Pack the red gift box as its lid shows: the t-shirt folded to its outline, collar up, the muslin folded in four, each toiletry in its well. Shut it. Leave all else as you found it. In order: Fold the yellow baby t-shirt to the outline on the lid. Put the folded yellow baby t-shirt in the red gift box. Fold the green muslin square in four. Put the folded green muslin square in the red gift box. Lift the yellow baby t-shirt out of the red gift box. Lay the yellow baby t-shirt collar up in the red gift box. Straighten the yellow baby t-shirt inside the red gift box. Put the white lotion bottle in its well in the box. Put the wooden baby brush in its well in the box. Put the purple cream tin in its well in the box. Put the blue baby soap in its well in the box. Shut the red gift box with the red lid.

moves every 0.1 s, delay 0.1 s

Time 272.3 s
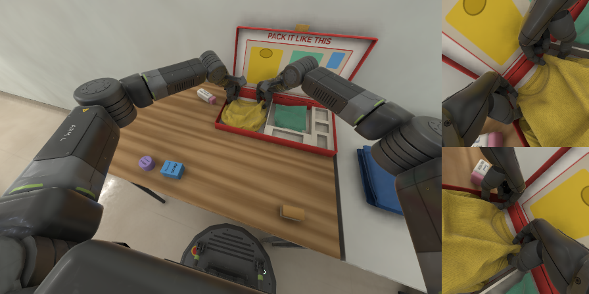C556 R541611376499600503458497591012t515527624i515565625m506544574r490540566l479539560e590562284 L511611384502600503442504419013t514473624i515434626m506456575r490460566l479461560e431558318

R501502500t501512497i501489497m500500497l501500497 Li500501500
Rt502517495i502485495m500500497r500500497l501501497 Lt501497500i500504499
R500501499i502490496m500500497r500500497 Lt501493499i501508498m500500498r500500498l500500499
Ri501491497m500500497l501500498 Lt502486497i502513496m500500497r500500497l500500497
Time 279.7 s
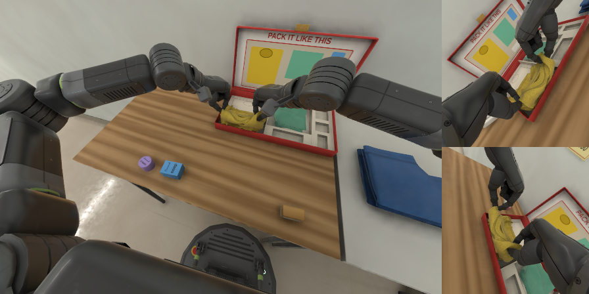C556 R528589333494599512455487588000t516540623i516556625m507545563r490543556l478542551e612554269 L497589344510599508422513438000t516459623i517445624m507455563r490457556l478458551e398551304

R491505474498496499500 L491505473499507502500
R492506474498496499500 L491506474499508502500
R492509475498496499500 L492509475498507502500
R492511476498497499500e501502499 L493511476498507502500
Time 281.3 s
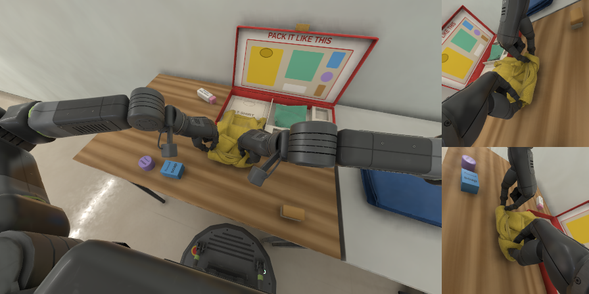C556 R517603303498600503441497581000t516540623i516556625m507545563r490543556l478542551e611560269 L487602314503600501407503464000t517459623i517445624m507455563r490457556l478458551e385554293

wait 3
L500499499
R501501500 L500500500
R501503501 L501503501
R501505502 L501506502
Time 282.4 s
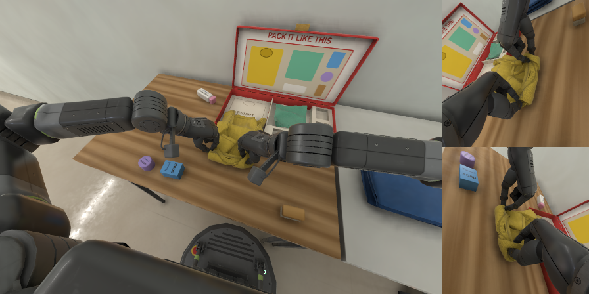C556 R518605304498600503441497581000t516540623i516556625m507545563r490543556l478542551e611562269 L487605315503600501407503464000t516459623i516445624m507455563r490457556l478458551e386555293

Rt499491501i499506501m499499506r500498508l500498504 Lt499509501i499493501m500500507r500502505l500502504
Rt499490501i498507501l500499503 Lt499510501i499491501m500500504l500501503
Ri498507501m500500502r500500504 L500499499i499493501m499500502r500500502
Rt500498500i500503500r500500502l500500502 Lt500503501m499500502r500500502l501500502
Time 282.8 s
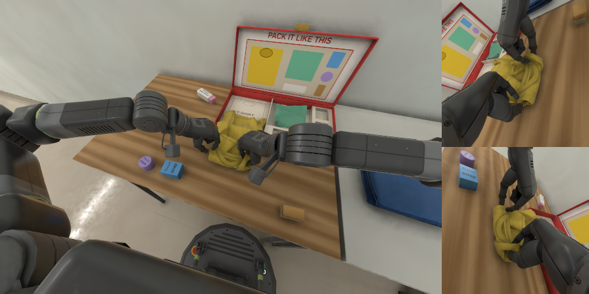C556 R518605304498600503441497581006t515532624i516561626m506544570r490540564l478540556e611562269 L487605315503600501407503464005t515468624i516439625m507456571r490460562l478461556e386555293

Rm500500502 Li499500500m500500502r500500502
Rt500497500i500503500m500500502 Lt500503500i500497500m500500502r500500502l500500502
Rt500497500m500500502l501500502 Lr500500502l500500502
R500497499t500495500i499505500 L500497499t500505500i500495500r500500502
R500495499 L500494499
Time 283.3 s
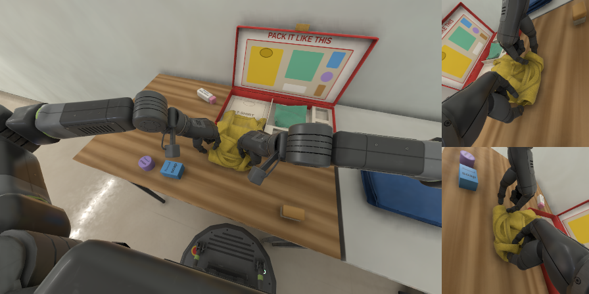C556 R518605304498600503441497581010t515529624i516565626m506544574r490540566l478540558e611562269 L487605315503600501407503464010t515471624i515436625m506456574r490460565l478461559e386555293

R501491499t500496500i500504500 L501491499t500504500i500496500
R501488500i500503500l500499501e501490501 L501489500
R501485501e500487501 L501485500
R501482501 L501481501
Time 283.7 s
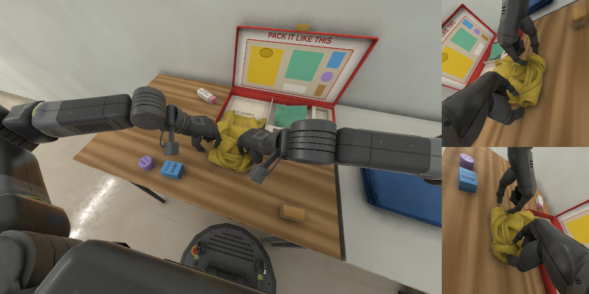C556 R518602305498600503441497580017t515525624i515569626m506544574r490540566l479539559e611560269 L487603315503600501407503464017t515476624i516431625m506456574r490460566l478461560e386554293

R501478502 L501478502i499499500
R502477503 L502476503
R501480503 L502480503
R501489501 L501489501
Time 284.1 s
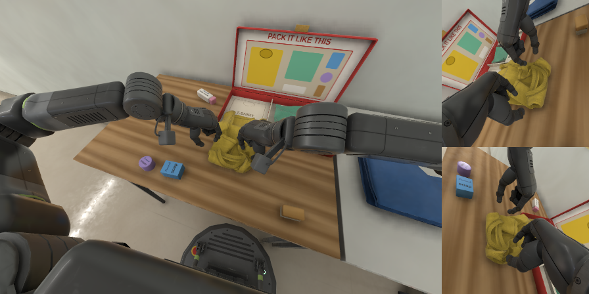C556 R518595306498600503441497581018t515524624i515570626m506544574r490540566l479539560e611555270 L487595317503600501407503464018t515476624i515430625m506456574r490460566l478461560e387552294

hold
hold
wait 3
R501500499
hold
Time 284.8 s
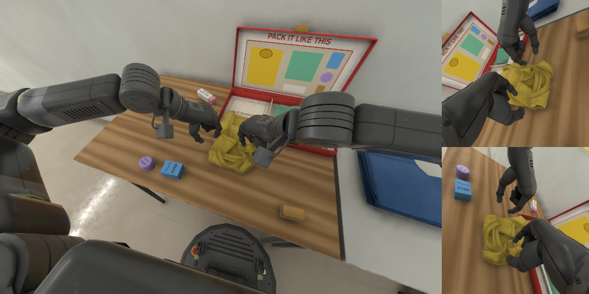C556 R518592307498600503441497581018t515524624i515570626m506544574r490540566l479539560e611553270 L488592317503600501407503464018t515476624i515430625m506456574r490460566l478461560e387551294

hold
hold
R505497508500504500500 L505497508
R510495516500509500500i500499500 L509495518500499500500i500501500
R514494522500512500500 L512494524500498501500t501495499i501505499m500500499r500500499l501500499
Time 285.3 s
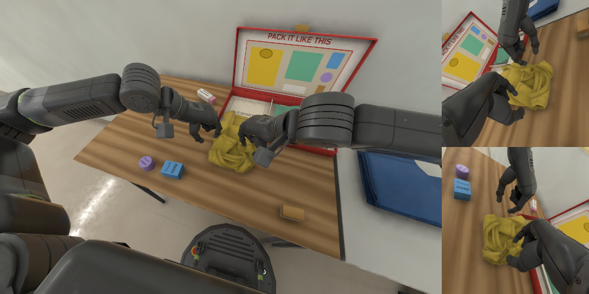C556 R520592309498600503444497583018t515524624i515570626m506544574r490540566l479539560e612553270 L489592320503600501407503463018t515476624i515430625m506456574r490460566l478461560e389551297

R515493524499513499500t500501500 L513494526t500499500i500501500m500501500r500500501l501500500e517494515
R516492526499514499500 L513493528500498501500t500497500i500503500r500500499
R516492528499515500500i500499500 L513492530500498501500t499501501i499499501m500500501r500500501
R517493529499516500500e496493504 L514492531500498501500t500497500i500503500m500499500r500500499
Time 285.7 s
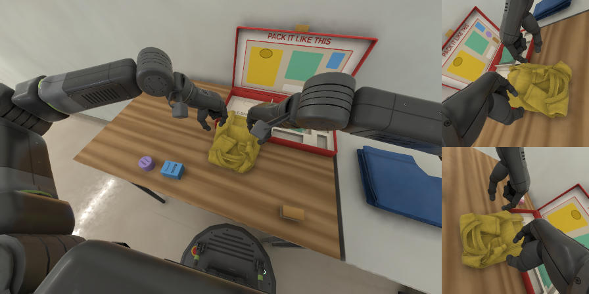C556 R525590318499600501458498591017t515525624i515569626m506544574r490540566l479539560e611552270 L493590329502600501408502461014t515474624i515432625m506457574r490460566l479461559e394549301

R517494530500517499500i500498500 L515493532500498501500t500501500i500499500r500500501
R515499531501517499500i500499500 L516498533501498500500
R512505531501517500500 L516504532501498499500
R511507531501517500500t500501500 L516507531
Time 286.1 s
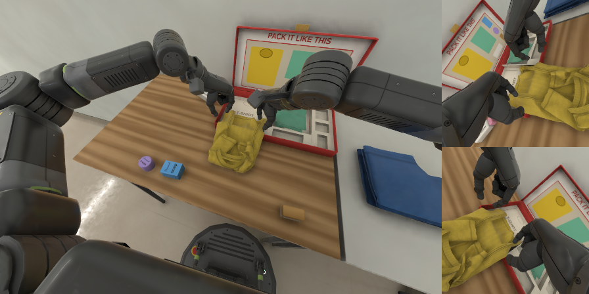C556 R532588330500600501480499598016t515525624i516568626m506544574r490540566l479539560e608550272 L499588343501600500409501459014t515474624i515433625m506456574r490460566l479461560e403548307

R510507530502517500500 L515507530501499499500i500501500e521503511
R510506528502516500500 L514506528502499499500t500499500e520502510
R510506525502515500500t500501500e487501509 L513506526502498499500e519503509
R509505523502514500500e487500509 L512505523
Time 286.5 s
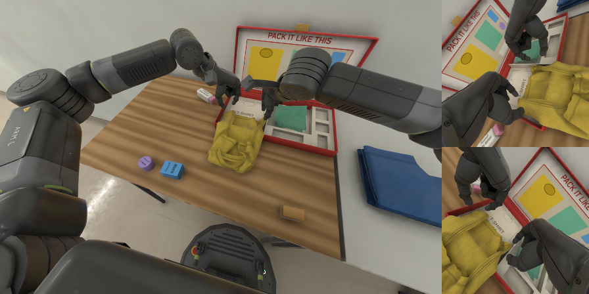C557 R536591343500600502504498600015t515526624i516568626m506544574r490540566l479539560e603551276 L505591355502600501410502457015t515474624i515433625m506456574r490460567l479461560e412550312

R507504520502512500500 L510504520501499499500
R504503512501507500500 L507503512
hold
hold
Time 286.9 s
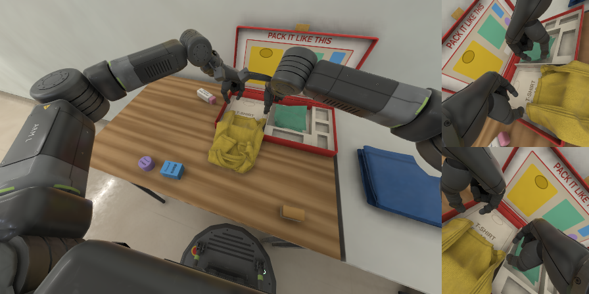C557 R539594351501600504520496598015t515526624i516568626m506544574r490540566l479539560e599552279 L509594364503600502410503456014t515474624i515433625m506456574r490460567l479461560e418551314

R500498498500500500500
hold
hold
R500504499 L500504499
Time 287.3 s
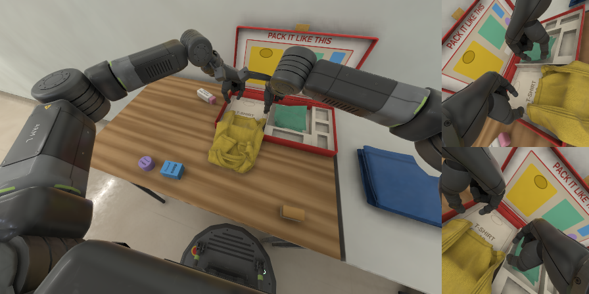C556 R539593351501600504521496598015t515526624i516568626m506544574r490540566l479539560e599552280 L509593364503600502410504456014t515474624i515433625m506456574r490460567l479461560e418551314

R500510499 L500509499
R500515499 L500514500
R501515500 L501516500
R501516499 L501517500
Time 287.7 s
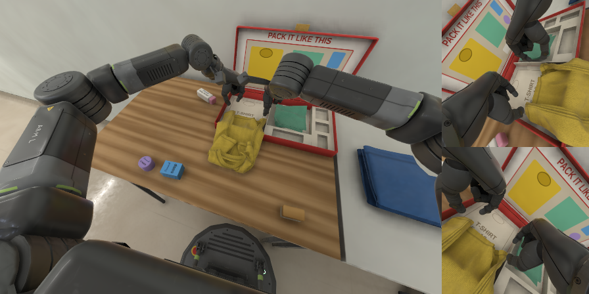C557 R539597352501600504520496598015t515526624i516568626m506544574r490540566l479539560e598554280 L509597364503600502410504456014t515474624i515433625m506456574r490460567l479461560e418553314

R500517499 L501517500500500499500t500501500
R500517499 L500517500t500499500
R500517499 L500516500
R501515500e499505500 L500514500t500499500
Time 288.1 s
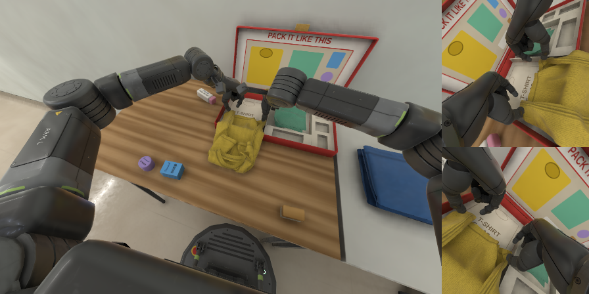C557 R539605352501600504520496598015t515526624i516568626m506544574r490540566l479539560e598558279 L510605364504600502410504456014t515474624i515433625m506456574r490460567l479461560e419557314

R500512500 L501512500
R500506499 L501506499
hold
L500499499
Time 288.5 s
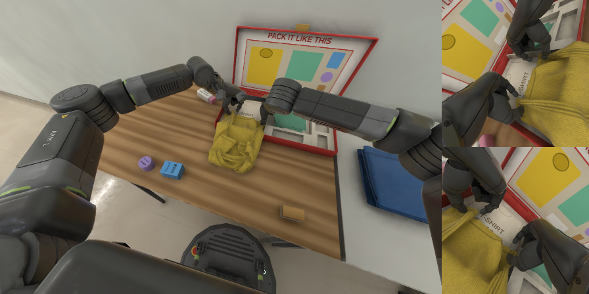C557 R539610352501600504521496598014t515526624i516568626m506544574r490540566l479539560e598560279 L510610365504600502410504456013t515473624i515433625m506456574r490460567l479461560e419560314

hold
Lt500501500
hold
R501500500 L501501499
R501502500499500500500 L501503499500499501500t500501501
R500504499 L500505499
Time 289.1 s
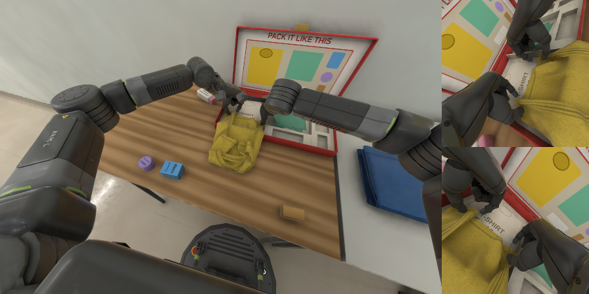C556 R539610352501600504521496598014t515526624i516568626m506544574r490540566l479539560e598560279 L510610365504600502410504456014t515473624i515433625m506456574r490460567l479461560e419560314

R500505499 L500505499
hold
R501503499i500498500 L500504499t500499500
Rt500502500i500496499 Li500501500
Rt500499501i500499500 Lt501498500
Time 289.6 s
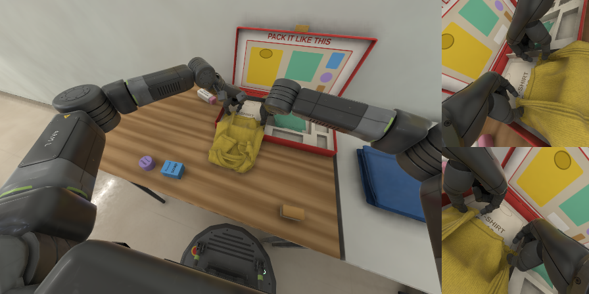C556 R539611353501600503521497598014t515527624i516567626m506544574r490540566l479539560e598560280 L510610366503600502411503455013t514473625i515433625m506456574r490460567l479461560e420560315

Rt500501500i500498499 L500503499t501497500i500502500r500500499
R500502499t501509498i501490498m500500498r500500499l500501498 L500502499t502491498i501508498m500501499r500500498l500500499
Rt500502500i500499500m500499500r500500501l500501500 Lt502483495i502515495m500500497r500500497l500500497
Rt500508499i500495499m500500499r500500499l500500499 Lt502481495i502516495r500500497
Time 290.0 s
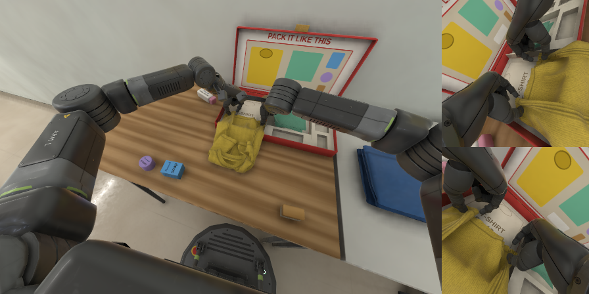C556 R539611352501600503521497598011t515528624i516563625m506544574r490540566l478539559e598560280 L510610365503600502411503455010t514471624i516436625m506456574r490460566l479461559e420560315

R501501499t500498501i499505501m500500501l501500500 Lt501489497i501508498m500500497r500500497l501500497
Ri499503501r499500500l501500501 Lt500496499i500503500m500500497r500500497l501499497
Rr500500501 Lt500498500i500501500m500500497r500500497
Rl500500501 L500501500t500500501i500499500m500500497r500500497l500500498
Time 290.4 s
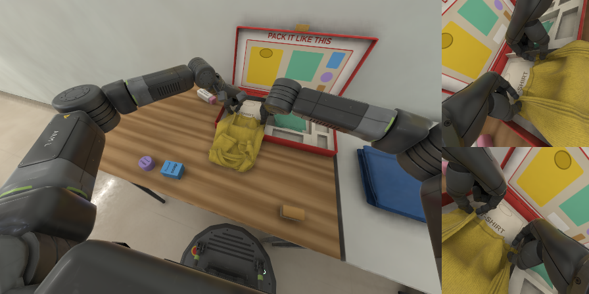C556 R539611352501600503521497598007t516531624i516563625m506544574r490540565l479539559e598560280 L510611365503600502411503455000t516461622i517445623m506456570r490460562l479461556e420560315

Rt499497501 L499502499t500501501i499498501m500500497r500500497l500500498
R500502498 L499502499t499503501i499497501r500499498l500499499
R500503499 Lm500500499r500498500l500499500
Rt499499501i500499500 Li500498501m500500502r500499501l500500501
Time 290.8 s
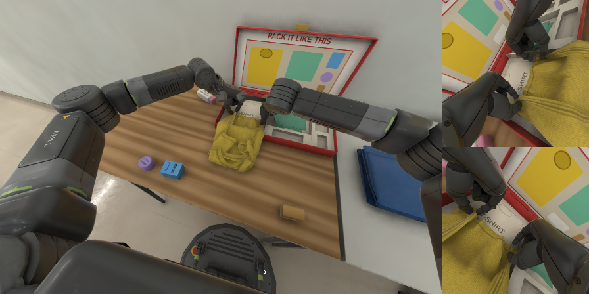C556 R539611352501600503521497598008t516531624i515564626m506544574r490540566l479539560e598560280 L510611365503600502411504455000t516460623i516442624m506456566r490460559l479460553e420560315

R500503498500499500500t499500500 Lt500504501r500500502l500500502
Ri500498500 Lt500505502i500498501m500499503r499500503
Rt500503499i501496499 L500503500t499506502m500499504r499500504l500500502
R501502499t499500500i500499500 Lt499505502m500501506r500501505l500501505
Rt500501500i500497500 L499503499t500502501i500502500
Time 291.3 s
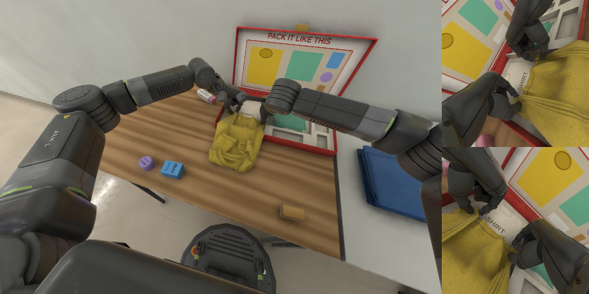C556 R539611352500600503520497598006t515532624i516561625m506544574r490540566l479539560e598560280 L510611365503600502411504455000t516462623i516440625m507455570r490459563l478460556e420560315

Rt501510497i502489497m500500498r500500498l500500498 Lt499504501i499499500
Rt500499500i500499500m500500499r500500499l500499500 Li499500500r500500501
Rt500501500i500499500m500500501
R500501499t500509497i501491497m500500499r500500499l500500499 L499502499t500501500i501504499
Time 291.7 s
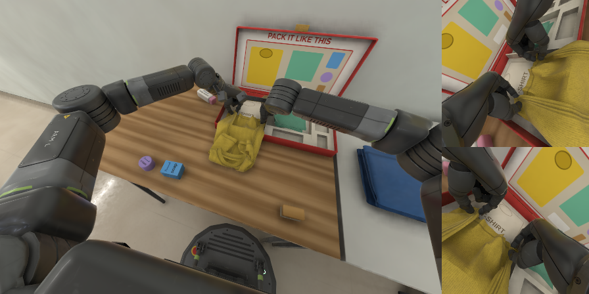C556 R539611352501600503520497598000t516536623i517554624m506544573r490540565l479539559e598560280 L510611365503600502411504455000t516461623i516440625m507457574r490460566l478461560e420560315

R500502499t502521492i504478490m500500497r500500497l501500497 Lt501492497i502512496m500500498r500499498l501500498
Rt503525490i505476488 Lt499503501i500502500m499500500r500499500l501500500
Rt502521491i504480490m500500497r500500497l501501497 Lt500497500i500504499m500500499r500500499l500500499
R500502499t502518493i503483492m500500497r500500497 Lt501489496i502512495m500500497r500500498l500500498
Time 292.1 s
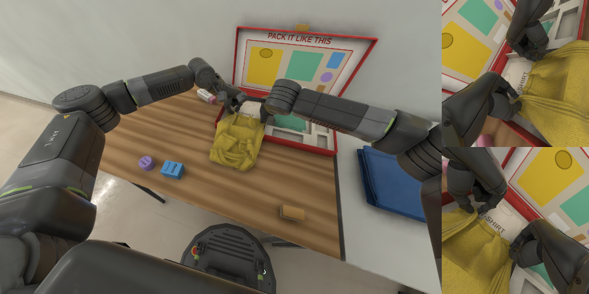C556 R539611352501600503520497598000t516539622i517552623m506544571r490540563l479539557e598561280 L510611365503600502411504455000t516460622i516444624m506457573r490459565l479460559e420560315

Rt502515494i503485493m500500497l501501498 Lt501484493i503518492r500500497
Rt502511496i502489495m500500497r500500497l500500498 Lt501486495i503515494m500500497r500500497l501500497
R501502499t502509497i501491497m500500497l500500498 L500502500m500500497r500500497
Rt503511497i502490496m500500497r500501497l500500498 Lt502479491i504522490m500500497r500500497l501499498
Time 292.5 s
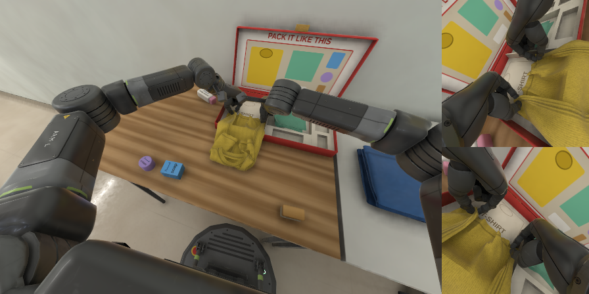C556 R539611352501600503520497598000t514540622i517551623m506544567r490540559l479540554e598561280 L510611365503600502411504455000t516460622i516444624m506457570r490460562l479460556e420560315

Rt503512496i502488495m500500497l500501498 Lt502478490i504523489m500500497r500500497l500500498
R501503499t504522491i503479489m500501498 L500503499t502476489i504526487m500500497r500500497l500500498
Rt505524489i504476487m500501498r499501499l500501499 Lt502475488m500500497l500500498
Rl500501499 Li505526486m500500497r500499498l500499498
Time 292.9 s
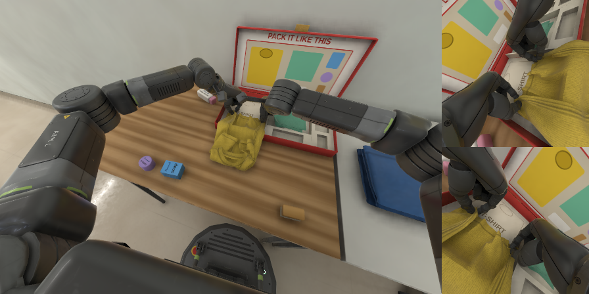C556 R539611353500600503520497598000t513542622i519549623m506544564r490541557l479541552e598561280 L510611365503600502411504455000t516459623i516445625m507456566r491460559l479460553e420560315

R501502499t506523489r499501499 L500502500t503474488i505527486
Ri504477487r500502499 Lm500499498l500499499
Rt508524489 Lr499499499l500499499
L500502499m500499499
Ri504477487 Lr499499499
R501502499 Lr500499499
hold
Rt508524489 Lr500499499
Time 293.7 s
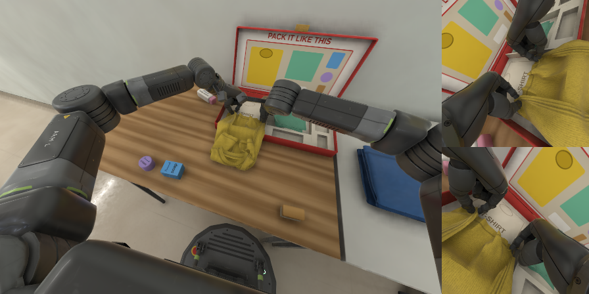C556 R539611353501600503520497598000t510543622i518547623m506545563r490543556l478541551e598561280 L510611365503600502411504455000t516459623i517444625m507455563r490458556l478458551e420560315

R501501499 L500502499500501500500
R500498499501498500500 L500500500
R499494500501496500500i504477487 L500497500500502499500
R498490501502494500500 L501495501500502498500
R498489502503493499500 L501494501501502497500
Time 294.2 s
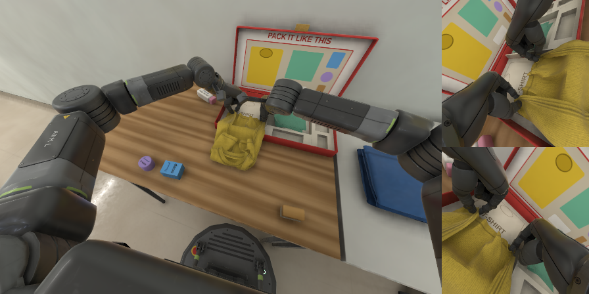C557 R538610353500600504516496599000t508548620i519541621m506545563r490543556l478541551e598560279 L510610365504600501410504457000t516459623i517444625m507455563r490457556l478458551e419560314

R497490502503492499500i502490494 L501493502502502496500
R497492503504490500500 L501494503503503496500
R497493504504489501500t509514493 L501494504502504495500
R498494505504488500500i502490493 L502495504502504494500
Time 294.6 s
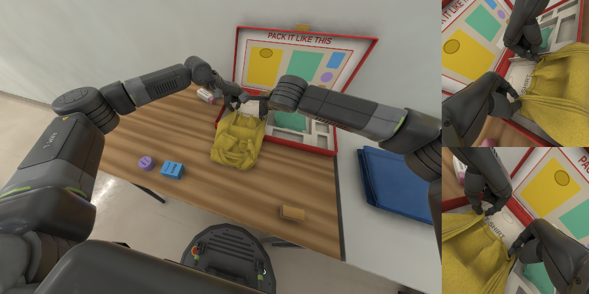C556 R537607354500600509504491600000t509553618i520535618m506545563r490543556l478541551e600559278 L511608367509599504409510461000t516459623i517444625m507455563r490457556l478458551e419561314

R498493505505488500500 L503496504502503494500i505528485
R498494504504491500500 L503497504502501495500
R499497501i502491494
hold
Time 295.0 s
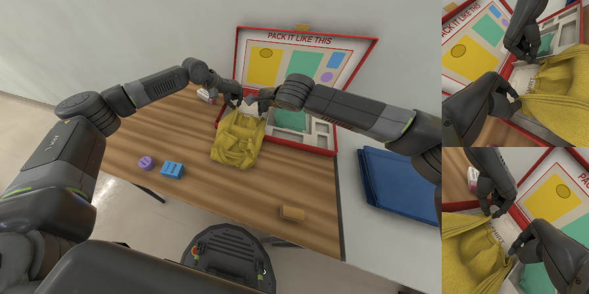C557 R536605357499599514489486598000t509553618i520535618m506545563r490543556l478541551e602559276 L512607369517598506408518464000t516459623i517444625m507455563r490457556l478458551e418564313

Lt503474487
R500499499t508507497i501497498m500501498r500501498l500501499
R500498499499498500500t507505500i501499499m500500499r500500499
R501497499497494499500t506497503i500508502m500500502r500499502l501498502
R501495500496491499500t504486507i498519505m500497508r500496506l501497505
R501495500495489499500t504483506i498522505m500497509r500496508l501497507
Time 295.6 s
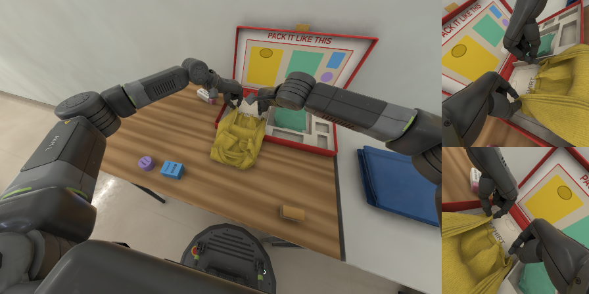C557 R536604356499599512486488598000t509551620i519537618m506545562r490543555l478542550e602559276 L512607369517598506409518464000t516459623i516444625m507455563r490457556l478458551e418564313

R501495500494488499500t503483506i498521506m500499509r500499508l500499507
R501495500493488498500t504486503i499517504r500500505
R501495499494487498500t502493501i499507502m500501503r500501503
R501497497496485499500t502496500i499504501m500500502
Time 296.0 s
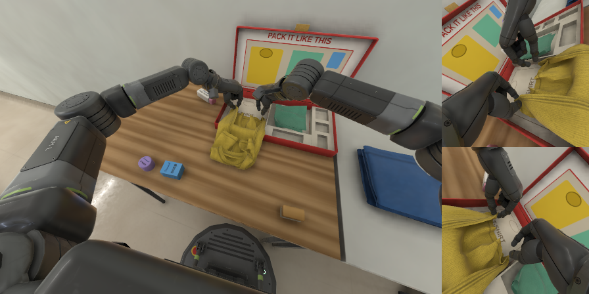C557 R537603357499600503470497595002t511535626i518560624m506543573r490540565l478539559e602556277 L512607369517598506409518464000t516459623i516444625m507455563r490457556l478458551e418564313

R501499495498484499500t502496500i499503501
R502500494499484499500t502497499i499502500
R502499493499484499500t501497499i499502500
R502499493499484499500
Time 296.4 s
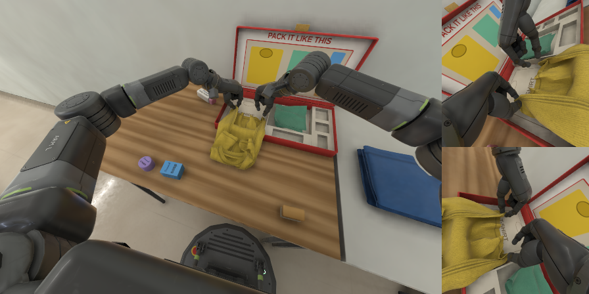C557 R537602355501600499450501586009t514530626i517564625m506543574r490540566l478539559e602556277 L512607369517598506409518464000t516459623i516444625m507455563r490457556l478458551e418564313

R502499494499484499500t500497500i499503500
R501500494499485499500i499502500
R501500494499485499500t501498500i499503500e498501501
R501500494499486499500
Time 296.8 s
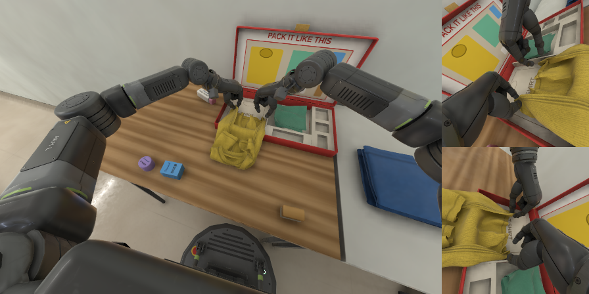C557 R538602353503600498432503573013t514527625i516567625m506543575r490540566l478539559e602558276 L512607369517598506409518464000t516459623i516444625m507455563r490457556l478458551e418564313

R502499495499487499500t501498499i500502500
R501499495499489500500
R500501497500492500500t500499500
R500505498
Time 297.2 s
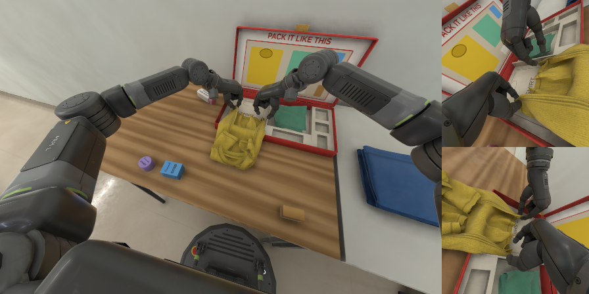C556 R538603351504600497419505559016t515525624i515569625m506543575r490540566l478539559e602558277 L512607369517598506409518464000t516459623i516444625m507455563r490457556l478458551e418564313

R499507499
R498506499
R496506500t500502500i500502500
R494506501t500507499i500497499m500500499r500500499
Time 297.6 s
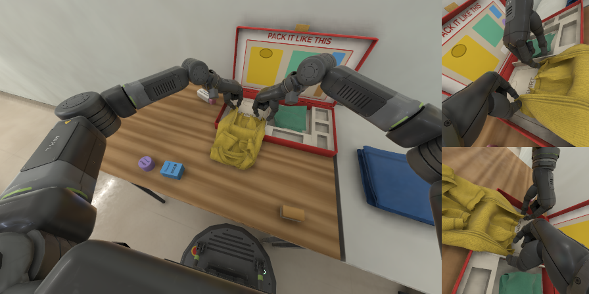C556 R538605351504600497417505556017t515525625i515569625m506543575r490540566l478539559e601560277 L512607369517598506409518464000t516459623i516444625m507455563r490457556l478458551e418564313

R493506501t500503500i499500500m499500500r500500501
R493509501i499498500
R494511501r500500501
Ri500498500
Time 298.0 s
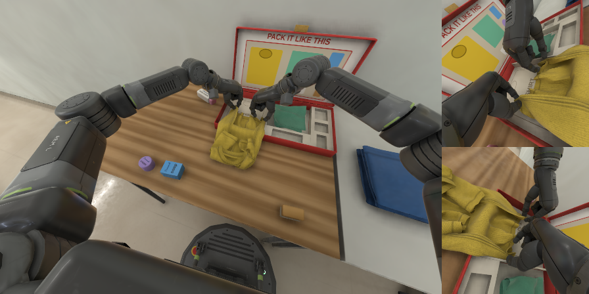C556 R535606352504600498417505556018t513523625i515569625m506543574r490540566l478539559e599561279 L512607369517598506409518464000t516459623i516444625m507455563r490457556l478458551e418564314

Rt503511498i501498499r500500499
Rt504523495i502488497m501500498r500500497l501500498
R500511499500499501500t505533491i503479493m501500497
Rt505538487i503477491m501500497r500500497l501501497
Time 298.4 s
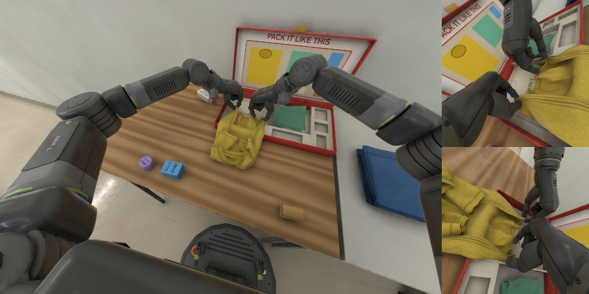C556 R535606353505600497417506556019t513520625i516565624m506543574r490540565l479539559e598561280 L512607369517598506409518464000t516459623i516444625m507455563r490457556l478458551e418564314

Rt504528489i503484494m500500497r500500497l501500497
Rt499486504i498513505m499500502r500500502l500500502
Rr500500502l500499503
R501497497i497512504m500500504r500500503l500500502
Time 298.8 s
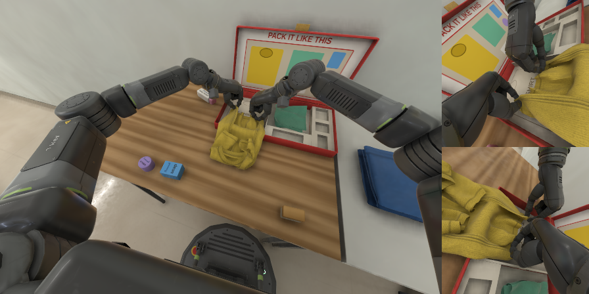C557 R534609352505600497417506555000t516542621i518554621m506543571r490540562l479539556e598562278 L512607369517598506409518464000t516459623i516444625m507455563r490457556l478458551e418564313

R501496497r500500502l500500502
Rl500500501
hold
Rt500499500
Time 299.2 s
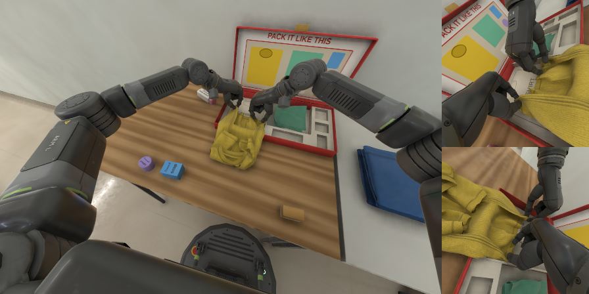C556 R535608351504600497417505555011t515529624i515565625m506543575r490540566l479539560e599562278 L512607369517598506409518464000t516459623i516444625m507455563r490457556l478458551e418564313

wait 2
R500501499t500503500i500498500
R500504499501501502500t501511497i501490497m500500498r500500498l500500499
R500506499502501503500t502520494i503481494m500500497r500500497l501500497
R500506499t503528489i505474489m500500497
